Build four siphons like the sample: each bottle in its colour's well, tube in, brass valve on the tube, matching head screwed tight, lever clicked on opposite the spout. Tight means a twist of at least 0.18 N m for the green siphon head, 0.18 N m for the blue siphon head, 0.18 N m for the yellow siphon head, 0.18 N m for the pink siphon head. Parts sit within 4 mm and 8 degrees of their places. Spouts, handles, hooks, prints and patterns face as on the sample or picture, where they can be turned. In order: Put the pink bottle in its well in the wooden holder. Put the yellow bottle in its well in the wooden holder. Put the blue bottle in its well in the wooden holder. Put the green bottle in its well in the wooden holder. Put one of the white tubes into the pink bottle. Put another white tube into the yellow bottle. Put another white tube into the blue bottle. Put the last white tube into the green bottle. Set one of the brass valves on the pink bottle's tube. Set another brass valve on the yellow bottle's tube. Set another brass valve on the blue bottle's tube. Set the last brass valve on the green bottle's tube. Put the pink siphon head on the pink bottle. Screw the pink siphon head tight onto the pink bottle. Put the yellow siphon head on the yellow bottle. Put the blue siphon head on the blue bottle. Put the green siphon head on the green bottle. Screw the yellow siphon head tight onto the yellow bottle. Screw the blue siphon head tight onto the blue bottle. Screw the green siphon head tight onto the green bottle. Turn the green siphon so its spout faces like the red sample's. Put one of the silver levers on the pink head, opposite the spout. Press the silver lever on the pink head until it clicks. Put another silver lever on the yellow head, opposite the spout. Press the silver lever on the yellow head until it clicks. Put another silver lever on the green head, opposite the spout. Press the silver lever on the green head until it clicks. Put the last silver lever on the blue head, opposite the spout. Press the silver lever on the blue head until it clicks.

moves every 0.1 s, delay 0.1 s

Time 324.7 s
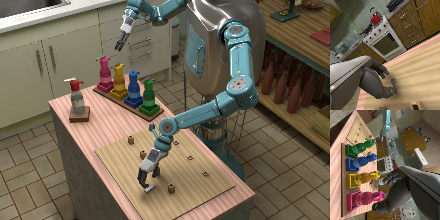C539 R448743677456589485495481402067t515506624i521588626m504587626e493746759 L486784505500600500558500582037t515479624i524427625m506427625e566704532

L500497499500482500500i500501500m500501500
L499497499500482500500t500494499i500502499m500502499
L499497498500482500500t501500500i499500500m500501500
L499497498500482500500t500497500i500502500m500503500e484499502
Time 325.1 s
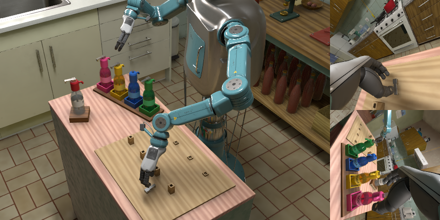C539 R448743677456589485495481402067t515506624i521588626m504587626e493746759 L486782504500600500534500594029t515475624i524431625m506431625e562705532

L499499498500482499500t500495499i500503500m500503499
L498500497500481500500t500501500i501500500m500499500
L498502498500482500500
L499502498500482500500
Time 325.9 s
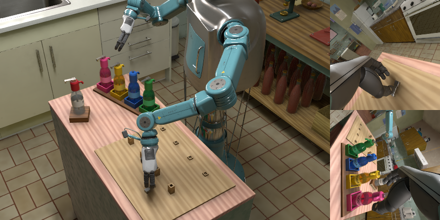C539 R448743677456589485495481402067t515506624i521588626m504587626e493746759 L485783503499600500480500598028t515475624i524432625m506431625e548708536

L500504500500482500500
L500504500500482500500
L500503499500482500500
L500503500500484500500
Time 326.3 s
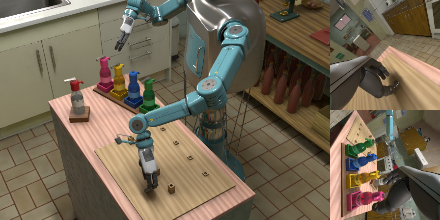C539 R448743677456589485495481402067t515506624i521588626m504587626e493746759 L485784503500600500458500591029t515475624i523432625m506431625e541711539

L500503500500487500500
L500503500500489500500
L500501500499493500500
hold
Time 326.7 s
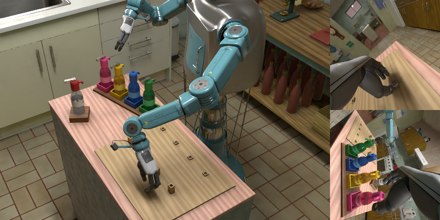C539 R448743677456589485495481402067t515506624i521588626m504587626e493746759 L485786503499600500437499578029t515475624i523432625m506431625e535713543

hold
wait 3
L499500499
hold
hold
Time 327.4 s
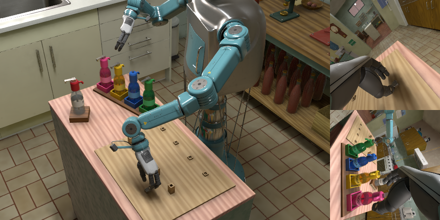C539 R448743677456589485495481402067t515506624i521588626m504587626e493746759 L485786502500600500436500577029t515475624i523432625m506431625e534714543

hold
L501499500500505500500t500507500i500493500m500493500e504494496
L501497500500511500500t500512500i500487500m500488500
L501496500500515500500t500514500i500486500m500486500
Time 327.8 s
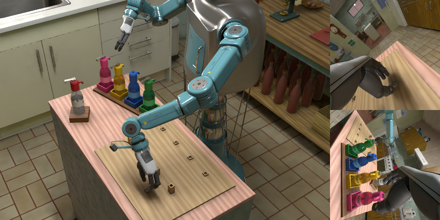C539 R448743677456589485495481402067t515506624i521588626m504587626e493746759 L484786502500600499438500578032t515476624i523430625m506430625e535713543

L500497500501517500500
L500496500500518500500
L500496500500518500500
L500497501500518500500
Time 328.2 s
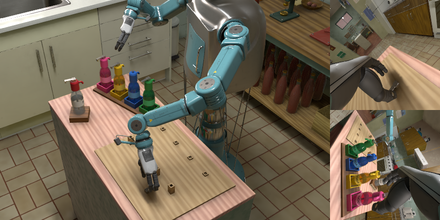C539 R448743677456589485495481402067t515506624i521588626m504587626e494746759 L485784502500600500459500591058t515490624i523417625m506416625e542710539

L501497501500518500500
L501496501500518500500
L501496501500517500500
L501497502501517500500
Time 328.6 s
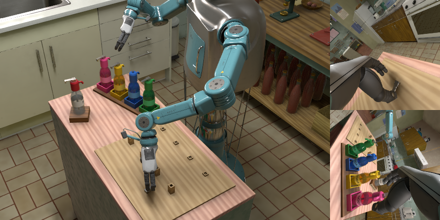C539 R448743677456589485495481402067t515506624i521588626m504587626e494746759 L485783503500600500485500599059t515490624i523416625m506416625e549708535

L501498502501518500500
L502498502500519500500
L502499503500519500500
L502501503500518500500
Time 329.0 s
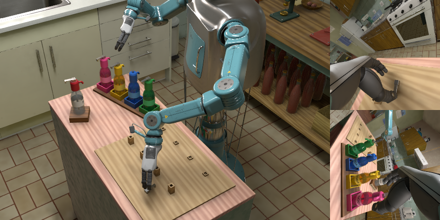C539 R448743677456589485495481402067t515506624i521588626m504587626e494746759 L485781504500600500511500599059t515490624i523416625m506416625e557706533

L501503502500517500500
L501504501500517500500e511495498
L501504500500517500500
L500503500500517500500
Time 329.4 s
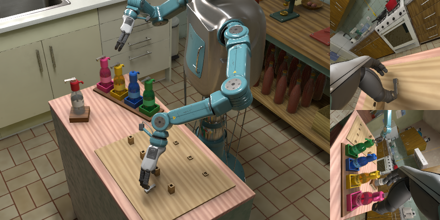C539 R448743677456589485495481402067t515506624i521588626m504587626e494746759 L486782505500600500534500594059t515490624i523416625m506416625e563705532

L500504501500517500500
L500504500501518500500
L500504500501518500500
L500503500500517500500
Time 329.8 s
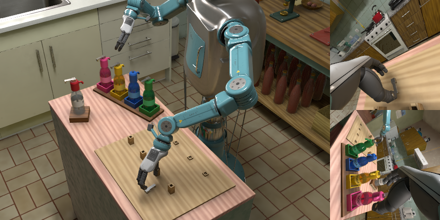C539 R448743677456589485495481402067t515506624i521588626m504587626e494746759 L486784505501600500560500580059t515490624i523416625m506416625e566704532

L500503500500516500500
L500503500500514500500
L501502500500511500500
L501501500500506500500
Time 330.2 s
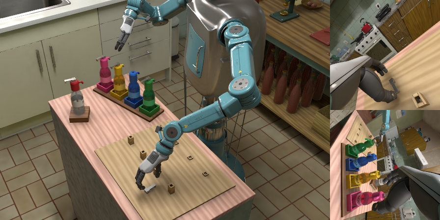C539 R448743677456589485495481402067t515506624i521588626m504587626e494746759 L486785505501600500577500563059t515490624i523416625m506416625e569704532

hold
hold
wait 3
L500501501
hold
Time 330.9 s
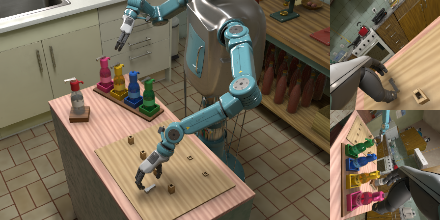C539 R448743677456589485495481402067t515506624i521588626m504587626e494746759 L486786505501600500581500559059t515490624i523416625m506416625e569704532

hold
hold
L500499500500496500500t500493500i500506500m500505500
L500498500500490500500t500487500i500512500m500511500
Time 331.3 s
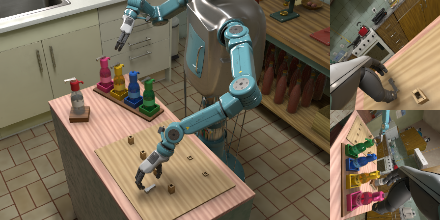C539 R448743677456589485495481402067t515506624i521588626m504587626e494746759 L486786505501600500580500560059t515490624i523416625m506416625e569704532

L500497500500485500500t500487500i500512500m500512500
L500496499500483500500t500498500i500503500m500504500
L499496499500482501500t500497500i500501500m500501500
L499496500500482501500t500501500i500502500m500502500
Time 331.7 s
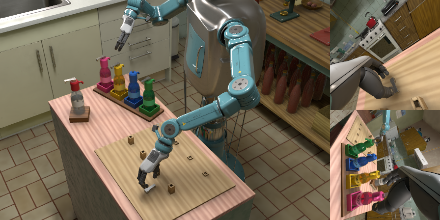C539 R448743677456589485495481402067t515506624i521588626m504587626e494746759 L486785505500600500565500576038t515480624i523427625m506426625e568704532

L499496500500482500500t500497500i500504500m500505500
L500496499500482499500t500499500i500501500m500501500
L499496499500482500500t500496500i500501500m500501500e487498501
L499496499500482500500t500499500i500501500m500502500
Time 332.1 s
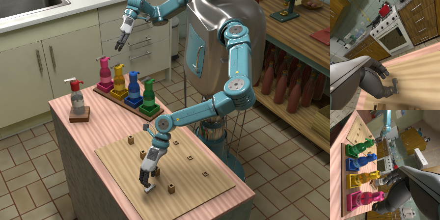C539 R448743677456589485495481402067t515506624i521588626m504587626e494746759 L486783505500600500542500591034t515478624i523429625m506429625e564705532

L499497498499482500500t500499500i500501500m500501500
L499498498500482500500t500495499i500503499m500503499
L498499498500482500500t500499500i501500500m500501500
L498500497500481499500t500496500i500501500m500502500
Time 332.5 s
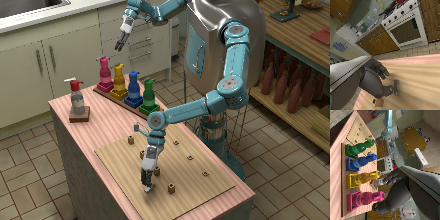C539 R448743677456589485495481402067t515506624i521588626m504587626e494746759 L485782504499600500516500599028t515474624i523432625m506431625e559705533

L498502498500482499500t500501501i500500501m500499501
L499502498500483500500
L499503499500483500500m500499500
L499504499499483500500
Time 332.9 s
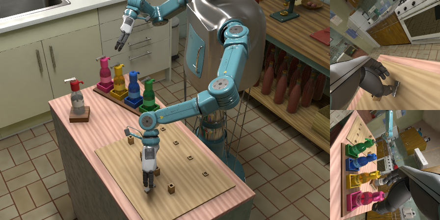C539 R448743677456589485495481402067t515506624i521588626m504587626e494746759 L485782503500600500489500599028t515475625i524431626m506431626e551707535

L499504500499483500500
L500504500500482500500
L500503499500482500500e481502508
L500504499500482500500
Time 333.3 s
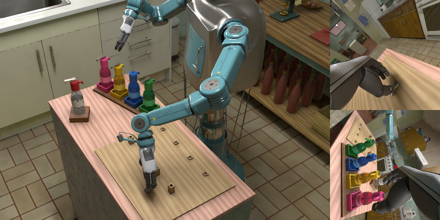C539 R448743677456589485495481402067t515506624i521588626m504587626e494746759 L485784503500600500464500593029t515475625i524432626m506431625e544710538

L499503500500483500500
L500504501500484500500
L500503500500486500500
L500502500500489500500
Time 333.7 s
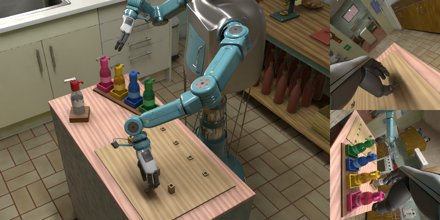C539 R448743677456589485495481402067t515506624i521588626m504587626e494746759 L484785503500600500444500583029t515475625i524432626m506431625e537712542

L500501500500494500500
hold
hold
hold
hold
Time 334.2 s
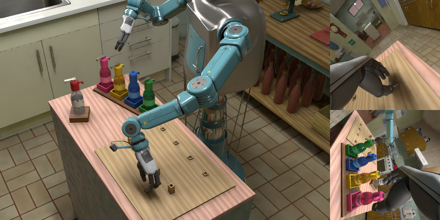C539 R448743677456589485495481402067t515506624i521588626m504587626e494746759 L485786503500600500436500576029t515475625i524432626m506431625e534713544

hold
L500500499
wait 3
L500499500500505500500t500505500i500495500m500495500
L500498500500510500500t500511500i500489500m500490500
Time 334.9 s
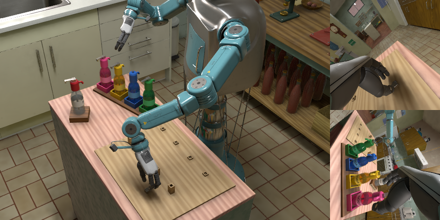C539 R448743677456589485495481402067t515506624i521588626m504587626e494746759 L485786502500600500436500577029t515475625i524432626m506431625e534713544

L500497500500514500500t500515500i500485500m500486500
L500496500500517500500
L500496501500519500500
L500496500500518500500
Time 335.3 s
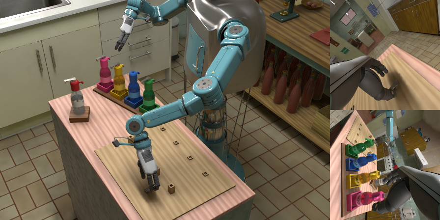C539 R448743677456589485495481402067t515506624i521588626m504587626e494746759 L484785502500600500449500586052t515487625i524419626m506419625e539711540

L500496500500518500500
L500496501500518500500
L501497501500518500500e517492493
L501497501500517500500
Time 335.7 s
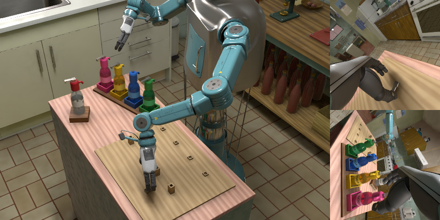C539 R448743677456589485495481402067t515506624i521588626m504587626e494746759 L485783503500600500477500597060t515490625i524416626m506416625e547709536

L501497502500517500500
L501497502500518500500
L502498503501519500500
L502500503501519500500
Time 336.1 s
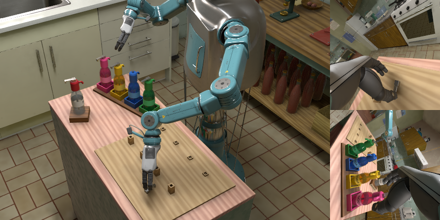C539 R448743677456589485495481402067t515506624i521588626m504587626e494746759 L485782503500600499504501600060t515490625i524416626m506416625e554706534

L502502503500518500500
L501503502500517500500
L501503501500517500500
L500503500500517501500
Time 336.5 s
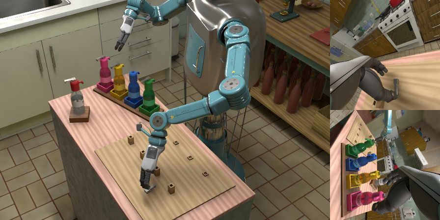C539 R448743677456589485495481402067t515506624i521588626m504587626e494746759 L486782504500600500531500595060t515490625i524416626m506416625e561705532

L501504500500517500500
L501504500500518500500
L500504500500518500500
L500504500500518500500
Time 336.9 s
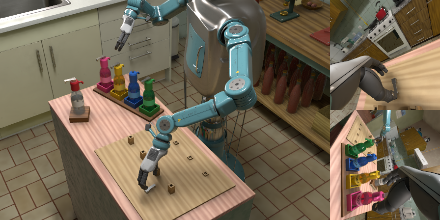C539 R448743677456589485495481402067t515506624i521588626m504587626e494746759 L486784505500600499555500584060t515490625i524416626m506416625e566705532

L500504500501517500500
L500503500501516500500
L500503500500514500500
L501502500500511501500
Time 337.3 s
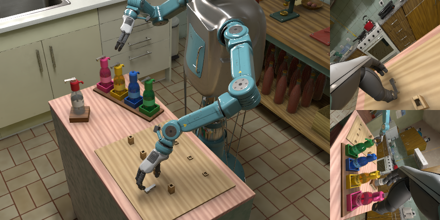C539 R448743677456589485495481402067t515506624i521588626m504587626e494746759 L486785505500600500574500567060t515490625i524416626m506416625e569705532

L500501500500506501500
L500500500500502500500
hold
hold
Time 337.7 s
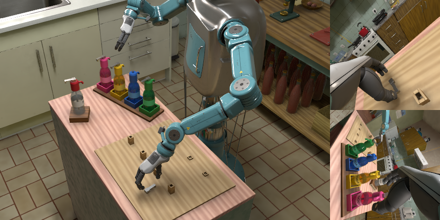C539 R448743677456589485495481402067t515506624i521588626m504587626e494746759 L486786505499600500581501559060t515490625i524416626m506416625e570705532

L500499500500495500500t500496500i500502500m500503500
L500498500500489500500t500491500i500508500m500508500e497497500
L500497501500485500500t500488500i500511500m500512500
L499496500500483500500t500489500i500512500m500512500
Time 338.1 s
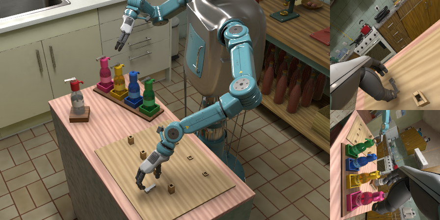C539 R448743677456589485495481402067t515506624i521588626m504587626e494746759 L486785505500600500576500565053t515487625i524418626m506419625e569704532

L500497499500482500500t500498500i500502500m500501500
L500496499500482500500t500494498i500504499m500503499
L500497500500482500500t500497500i500503500m500503500
L499497500500482500500t500498500i500503500m500503500
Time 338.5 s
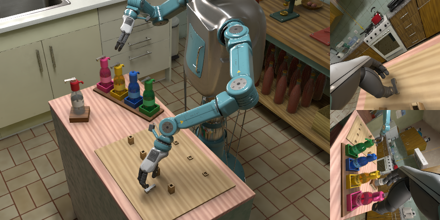C539 R448743677456589485495481402067t515506624i521588626m504587626e494746759 L486784504500600500557500582036t515478624i524427626m506427625e566704532

L499496499500482500500
L499496499500482499500t500498500i500502500m500501500
L499497498500482499500t500499500i500501500
L498498498500482500500e484499502
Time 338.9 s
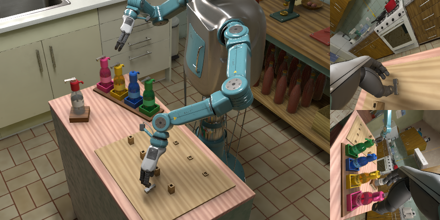C539 R448743677456589485495481402067t515506624i521588626m504587626e494746759 L486782504500600500533500595030t515476624i524431626m506431625e562705532

L498499498500482500500
L498499497500481500500
L499501498500482500500
L499503499500483500500
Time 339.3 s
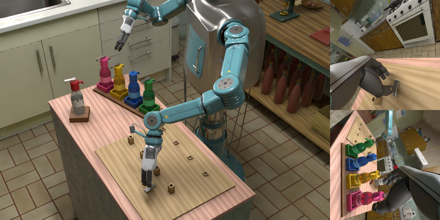C539 R448743677456589485495481402067t515506624i521588626m504587626e493746759 L485782503500600500505500600028t515475624i524431626m506432625e555706534

L499504499500483499500
L499504499500483499500
L500504499500483500500
L500503499500482500500
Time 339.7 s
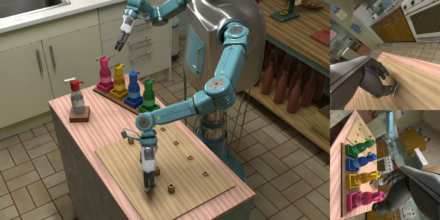C539 R448743677456589485495481402067t515506624i521588626m504587626e493746759 L485783503500600500480500598028t515475624i524431626m506432625e547708536

L500504500500482500500
L499504500500482500500
L500504500499483500500
L500503500499484500500
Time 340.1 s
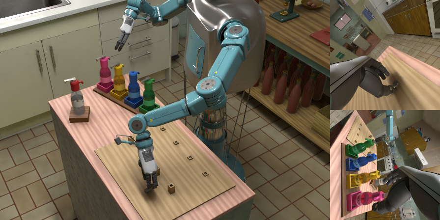C539 R448743677456589485495481402067t515506624i521588626m504587626e493746759 L484785502500600501454499589028t515475624i524431626m506432625e540711539

L500503500500486500500
L500503500500489500500
L500501500500494499500
hold
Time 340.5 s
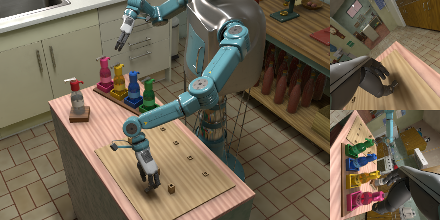C539 R448743677456589485495481402067t515506624i521588626m504587626e493746759 L485786502499600500437500577028t515475624i524431626m506432625e534713543

hold
L500500500
Lt500503500i500497500m500497500
L500499500500505500500t500509500i500492500m500491500
L500498500500510500500t500514500i500487500m500486500e510493493
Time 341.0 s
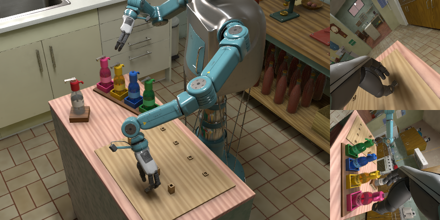C539 R448743677456589485495481402067t515506624i521588626m504587626e493746759 L484786503500600500436500576029t515475624i524431626m506431625e533714544

L500497499500514501500t500513500i500488500m500488500
L501497500500517500500
L501496501500518500500m500497500
L500496501500518500500
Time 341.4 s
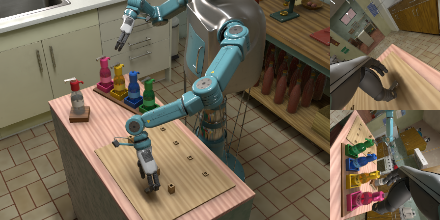C539 R448743677456589485495481402067t515506624i521588626m504587626e493746759 L485785502500600500452500587057t515489625i524417626m506417625e539711540

L500496500500518500500
L500497500500518500500
L501497501501518500500
L501496501501518500500
